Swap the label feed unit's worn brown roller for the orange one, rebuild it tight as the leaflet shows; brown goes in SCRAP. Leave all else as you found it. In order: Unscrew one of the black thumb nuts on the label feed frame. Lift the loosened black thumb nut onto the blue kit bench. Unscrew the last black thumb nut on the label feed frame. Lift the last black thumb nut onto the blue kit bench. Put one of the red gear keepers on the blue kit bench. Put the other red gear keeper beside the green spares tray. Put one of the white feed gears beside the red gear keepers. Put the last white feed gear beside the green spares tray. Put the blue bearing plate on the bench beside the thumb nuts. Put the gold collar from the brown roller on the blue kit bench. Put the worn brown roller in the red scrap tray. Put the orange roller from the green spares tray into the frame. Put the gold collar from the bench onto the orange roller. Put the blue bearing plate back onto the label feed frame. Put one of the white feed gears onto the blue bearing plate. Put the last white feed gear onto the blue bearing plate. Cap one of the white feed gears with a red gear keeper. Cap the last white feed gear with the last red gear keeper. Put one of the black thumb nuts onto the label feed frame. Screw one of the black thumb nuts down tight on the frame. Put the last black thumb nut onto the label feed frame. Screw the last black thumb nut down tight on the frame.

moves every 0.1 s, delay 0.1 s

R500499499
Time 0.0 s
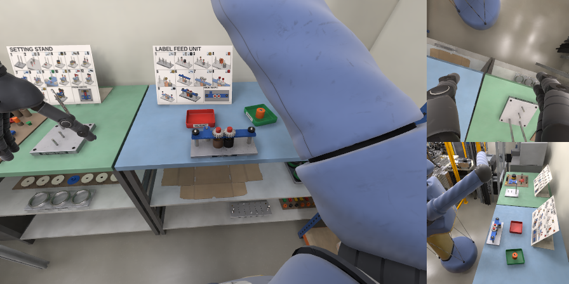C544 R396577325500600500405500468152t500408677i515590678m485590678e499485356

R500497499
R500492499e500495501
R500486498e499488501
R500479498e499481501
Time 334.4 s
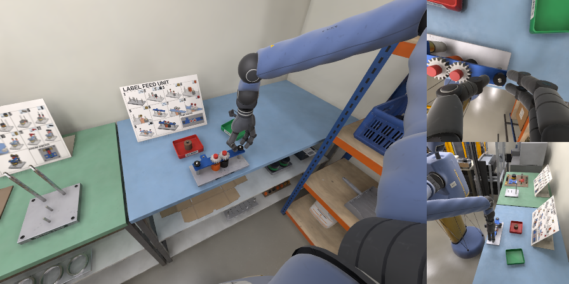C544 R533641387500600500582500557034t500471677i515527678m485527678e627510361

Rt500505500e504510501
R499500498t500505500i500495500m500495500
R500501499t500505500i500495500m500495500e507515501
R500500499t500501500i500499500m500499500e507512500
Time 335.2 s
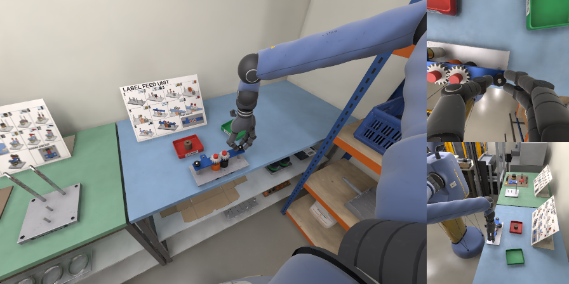C544 R533641387500600500590500543020t500479676i515521677m485522678e629515361

R499499500500548500500t500509497i500492498m500491498
R499499500500549500500m500492498
R500499500500549500500e503507500
R500499500500549500500
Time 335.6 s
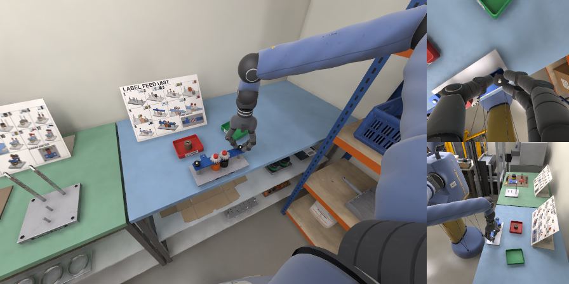C544 R533641388500600500597500475019t500480676i515521677m485521678e630517361

R500499499500548500500
R500499499500547500500e502507500
R500499499500547499500e500498500
R500499499500548499500e499497500
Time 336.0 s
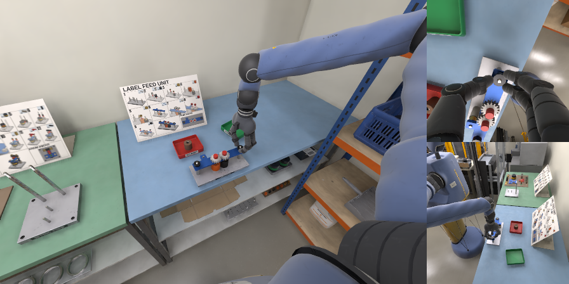C544 R533641388500600500558500419019t500479676i515520677m485520678e631520361

R500499499500549500500
R501499499500549500500e504506499
R501499498500549500500
R500499498500549500500
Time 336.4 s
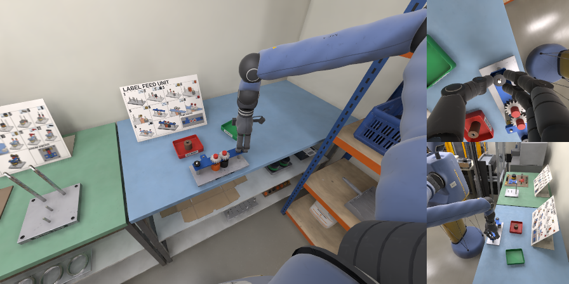C544 R534641388500600500491500400019t500479676i515520677m485520678e631519361

R500499498500549500500e505507499
R500499498500549500500
R500499497500548500500e501506500
R500499497499548500500
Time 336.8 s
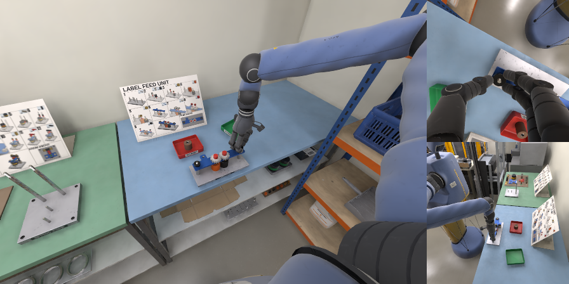C544 R534642388500600501428500430019t500479676i515520677m485520678e632522361

R499499497499549500500e502506500
R499499497500549500500
R499499497500549500500e503505499
R498499497500549500500
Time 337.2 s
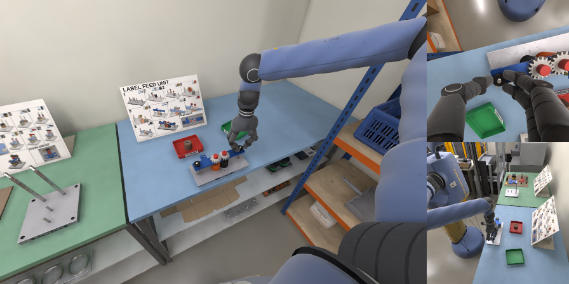C544 R534642387500600500400500493018t500479676i515519677m485521678e633523361

R498499499500549500500i500497499
R499499499500550500500e504506499
R499500499500550500500
R499500499500542500500
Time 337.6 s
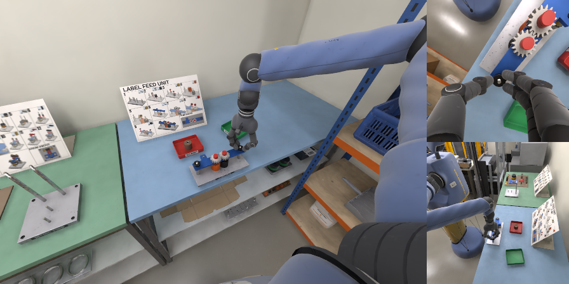C544 R534641387500600500420500560017t500480676i515517677m485521678e633525362

R499501499500524500500
Rt500506498i500501501m500493498
Rt500503499i500504501m500496498
hold
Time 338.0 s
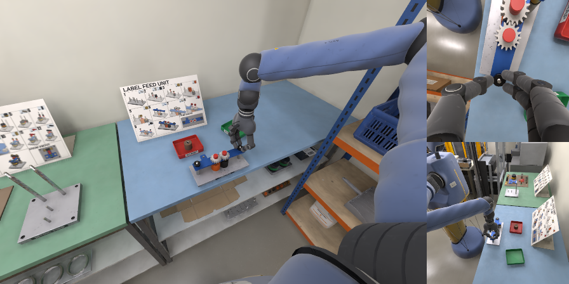C544 R534641387500600500442500581017t500480676i515517676m485521678e634526362

R500501499t500502499i500501500m500497499
R499500499t500501500i500498500m500499501
R499499499t500499500i500498499m500501500
Rt500498500i500500499m500503500
R499495499t500497500i500502500m500504500e501494498
R499484498t500493500i500506500m500507500e500481495
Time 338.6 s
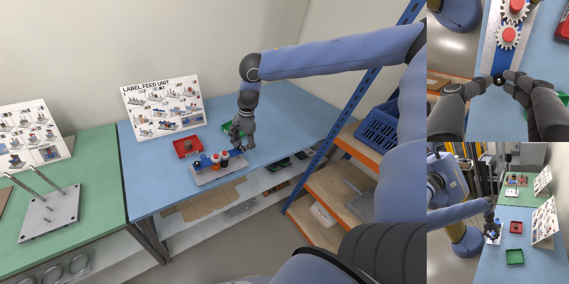C544 R534641387500600500442500581020t500478676i515519677m485522678e634526362

R500471496t500484500i500517501m500514500e502473491
R501458491t500478500i500523501m500521500e506475488
R501450486i500520501m500517500e510478486
R502446481t500489500e511479484
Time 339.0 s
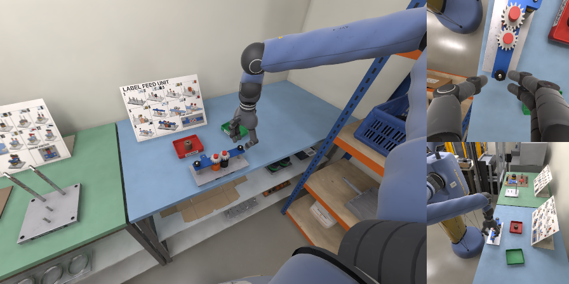C544 R534631385500600500441500581048t500464676i515533677m485535678e634517358

R503447479e510480484
R502452480e509481485
R500461484e506483488
R500472488e503481489
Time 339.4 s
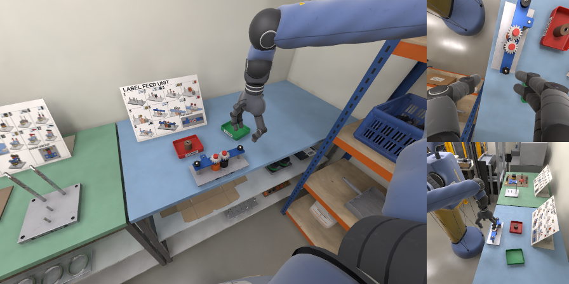C544 R535610378499600501441499581070t500453676i515545678m485545678e639507352

R500482492e501481490
R500491495
hold
hold
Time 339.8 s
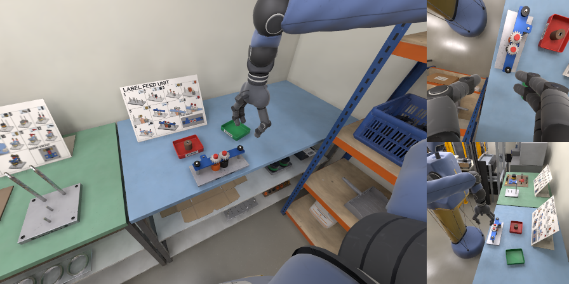C544 R536602375500600500441500581070t500453676i515545678m485545678e639500348

hold
R499498499
hold
hold
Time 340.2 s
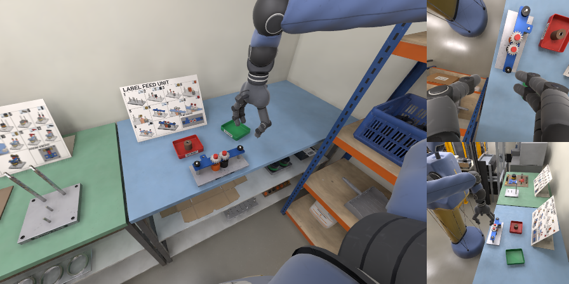C544 R536602375500600500441500581070t500453676i515545678m485545678e639500348

hold
hold
hold
hold
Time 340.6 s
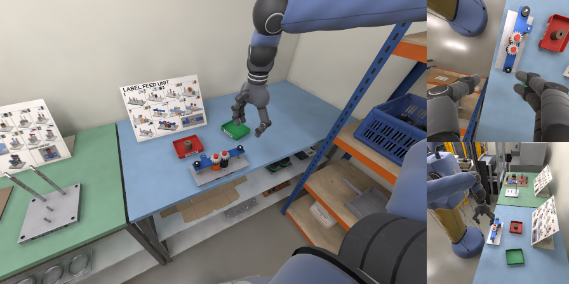C544 R536602375500600500441500581070t500453676i515545678m485545678e639500348

hold
hold
hold
hold
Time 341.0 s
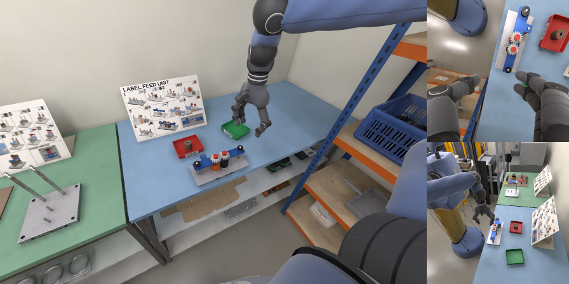C544 R536602375500600500441500581070t500453676i515545678m485545678e639500348

done
